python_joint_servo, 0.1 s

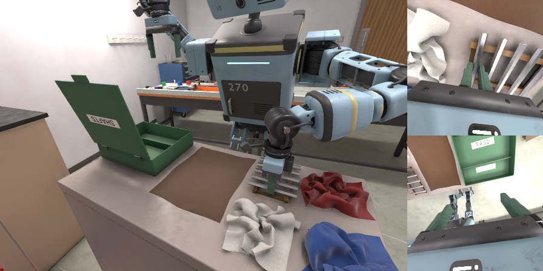R joints 19 134 39 119 141 -89 47, 338 -268 396, 0 0 -100, 0 -100 0, 110. L joints 106 41 -98 105 79 -79 -25, 477 184 26, 0 0 -100, -100 1 0, 13. Torso joints 417. Base. Camera 946 226 420, -78 -44 -44, -47 88 -5
right.servo_j([0.327, 2.335, 0.672, 2.077, 2.453, -1.545, 0.814])
right.gripper.move(0.110)
left.servo_j([1.850, 0.710, -1.702, 1.831, 1.387, -1.371, -0.433])
left.gripper.move(0.013)
torso.move(0.417)
base.move(0.000, 0.000, 0.000)

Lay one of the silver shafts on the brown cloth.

right.servo_j([0.329, 2.335, 0.673, 2.076, 2.455, -1.548, 0.813])
left.servo_j([1.884, 0.708, -1.714, 1.843, 1.411, -1.375, -0.424])
left.gripper.move(0.008)
